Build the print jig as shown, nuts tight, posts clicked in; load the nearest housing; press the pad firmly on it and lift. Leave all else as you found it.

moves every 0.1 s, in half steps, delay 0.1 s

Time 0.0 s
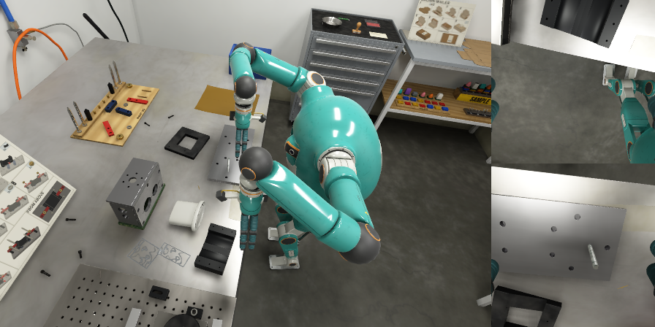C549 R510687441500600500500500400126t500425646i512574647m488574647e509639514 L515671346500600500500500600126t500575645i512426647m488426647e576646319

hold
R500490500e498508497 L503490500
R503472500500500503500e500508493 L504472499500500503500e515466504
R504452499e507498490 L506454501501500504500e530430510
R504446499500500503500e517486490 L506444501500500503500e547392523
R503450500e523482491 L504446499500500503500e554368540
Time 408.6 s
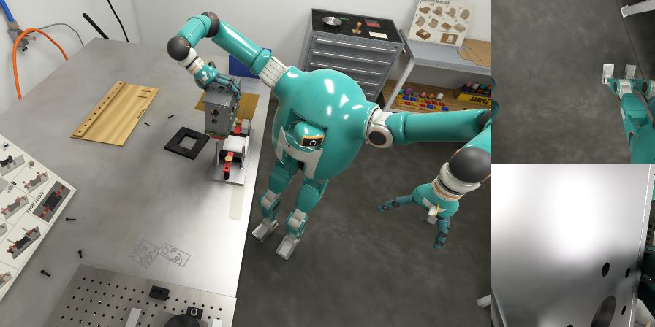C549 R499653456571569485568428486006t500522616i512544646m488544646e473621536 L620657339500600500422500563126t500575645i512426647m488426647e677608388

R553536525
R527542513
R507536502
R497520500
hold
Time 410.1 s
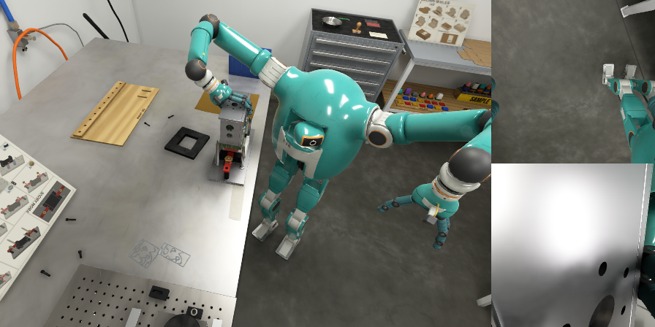C549 R509673461571569488568428488006t500521616i512544646m488544646e474625541 L620657339500600500422500563126t500575645i512426647m488426647e677608388

R500512500
R500508500
R497508500
R497512500
R498514501
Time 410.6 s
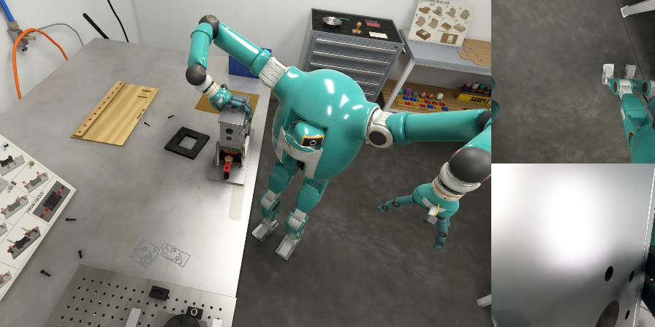C549 R509678460571569488568428488005t500523612i512546646m488546646e473626541 L620657339500600500422500563126t500575645i512426647m488426647e677608388

R498514501t500509485i500492500m500491500
R496516501t500508487i500490500m500489500
R496520501t500507489
R496522501t500506491i500487501m500486501
R494526502t500505493
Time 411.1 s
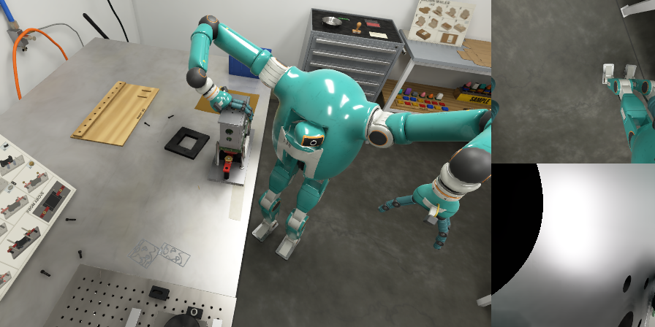C549 R509680460571569487568428489006t500528606i512551645m488551645e473626540 L620657339500600500422500563126t500575645i512426647m488426647e677608388

R495530504
R495532504
hold
hold
R495528504
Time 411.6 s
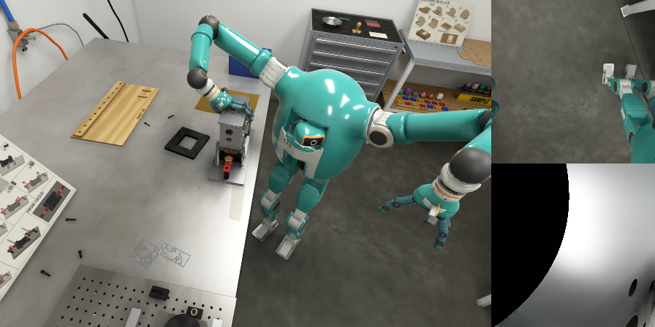C549 R509681460570570487570429489006t500530605i512553645m488553645e473626540 L621658339500600500422500563126t500575645i512426647m488426647e677608388

hold
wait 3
R495516504
R495502504
R497480502
R497456502
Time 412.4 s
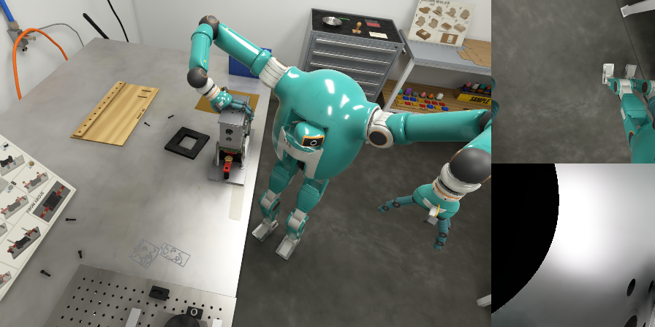C549 R509680460570571488570429488006t500529605i512552645m488552645e473627541 L621658339500600500422500563126t500575645i512426647m488426647e677608388

R497432502
R500412500
R500408500
R500410500
R497418500
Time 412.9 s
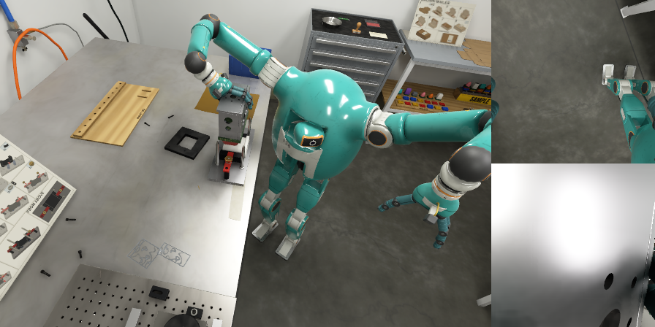C549 R509664461571570488569428488001t500526611i512543646m488543646e474625542 L620657339500600499422500563126t500575645i512426647m488426647e677609388

R497432500e505482494
R500458500e503486498
Re502494499
hold
hold
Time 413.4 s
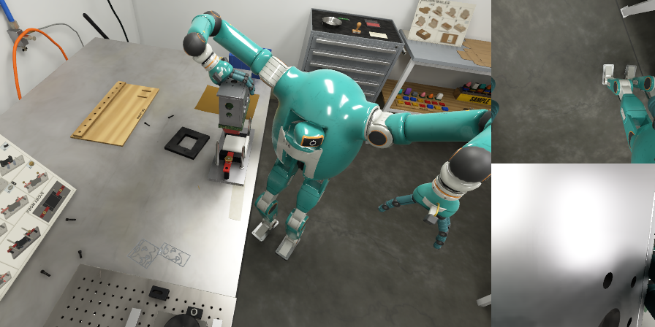C549 R509651461571570488569428488001t500525611i512543646m488543646e475622541 L620657339500600499422500563126t500575645i512426647m488426647e677608388

B501500500
B508500504
B521499512
B536499519
B549499525
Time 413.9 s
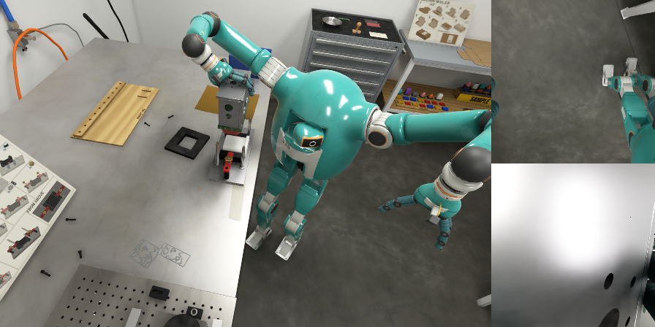C549 R507650458571569488569428490000t500525611i512543646m488542646e471622536 L621656338500600499421500562126t500575645i512426647m488426647e676609386

R491498487 B556499529
R497494492501500502500 B558499531
B555499529
B547499525
R502492506 B537499520
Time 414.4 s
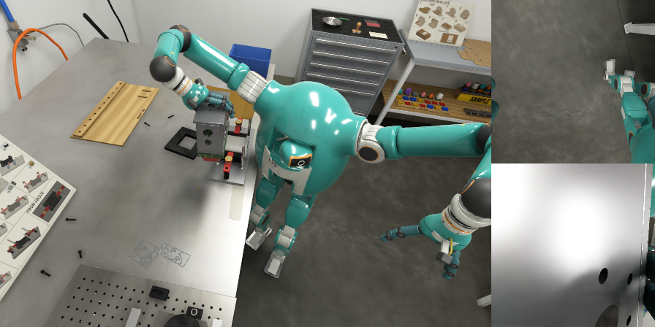C549 R490651424572569496569428496001t500525612i512542646m488543646e447622500 L616657317500600500415500553126t500575645i512426647m488426647e667609373

B523499513
B508500505
hold
hold
hold
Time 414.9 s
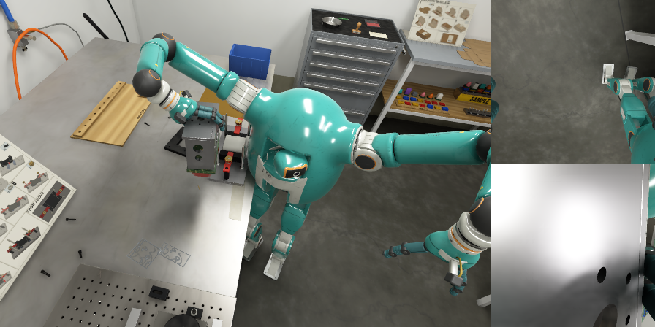C549 R486651412572569500569428499000t500524612i512541646m488542646e439622485 L615657310500600500413500550126t500575645i512426647m488426647e664609367

hold
Ri500493500
hold
hold
hold
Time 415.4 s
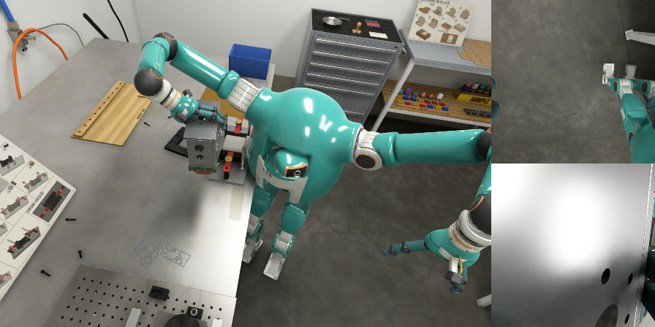C549 R486651412572569499569428499000t500525613i512542646m488543646e440622486 L615657310500600500413500550126t500575645i512426647m488426647e664609368

hold
R480504490500502503500 L500500500
R460518480500504503500
R440530469500506503500
R430538465501506504500
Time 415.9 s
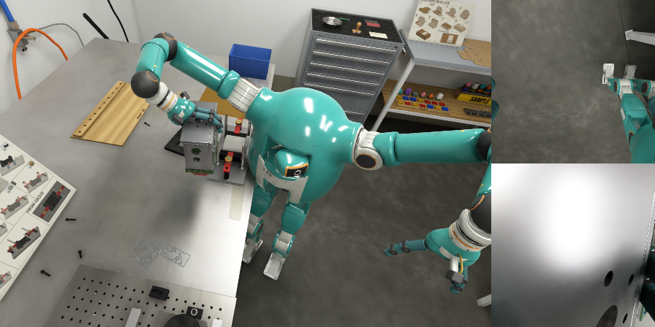C549 R482654410572569498569428498000t500524613i512542646m488541646e439622485 L616657311500600500413500550126t500575645i512426647m488426647e664609368

R424542461501508504500
R424544461501508504500
R424542461499508506500
R424542461499508506500
R424542461501508504500e493500450
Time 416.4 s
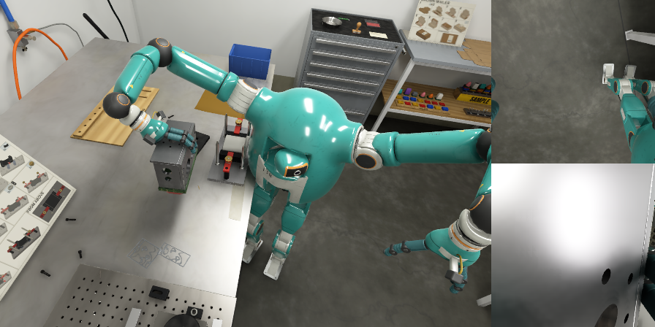C549 R462668400571570494569428493000t500524613i512542646m488542646e437624476 L615657311500600499413500550126t500575645i512426647m488426647e664609368

R424542461501508504500e494502445
R424540461499508506500e493510443
R426540463499508506500e491518437
R428540463500506503500e494524435
R435542466501506504500e496526434
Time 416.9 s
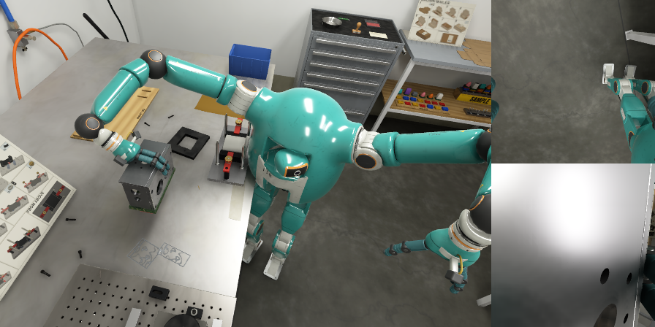C549 R440682389570571489570429487000t500524613i512541646m488542646e434627461 L615657311500600499413500550126t500575645i512426647m488426647e664609368

R459540478e498522457
R483532490e497518480
R497512500500502503500e499504496
R500496503500502503500e500496500
Re500496503
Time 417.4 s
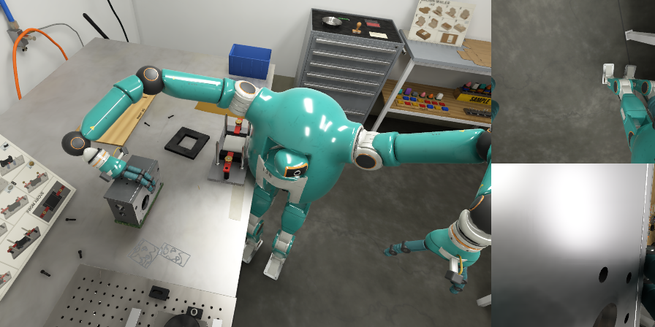C549 R430694384569571487569430485000t500524613i512541646m488542646e433633450 L615657310500600499413500550126t500575645i512426647m488426647e664608368

hold
hold
R501498502
R501506502
R501510502
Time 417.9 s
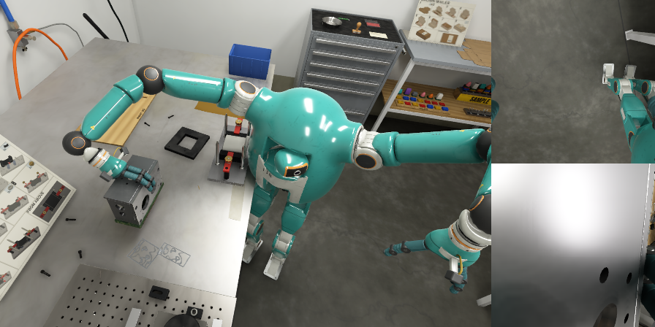C549 R431694384569571486569430485001t500524613i512541646m488542646e433634451 L615657310500600500413500550126t500575645i512426647m488426647e664608368

R500508500
R500508500
R498508501
R498508501
hold
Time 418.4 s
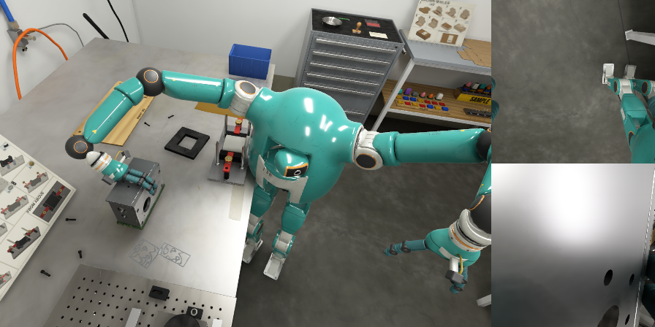C549 R431698384569571486570430485000t500525612i512542646m488543646e433635450 L616657311500600500413500550126t500575645i512426647m488426647e664608368

hold
hold
R501506502500500500500t500505492i500494500m500494500
Rt500502498i500497500m500497500
R498502501500500500500t500499501i500500501m500500501
